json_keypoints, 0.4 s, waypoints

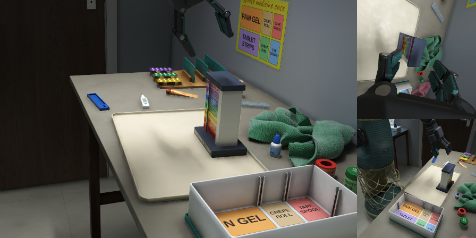R 735 44 258, 45 17 -88, 88 7 46, 75. Camera 556 -831 419, 14 92 -36, 99 -13 5
{"arm": {"points": [681.7, 22.9, 363.6, 693.4, 40.2, 236.2, 777.4, 47.4, 280.5]}}

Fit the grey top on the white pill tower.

{"done": true}
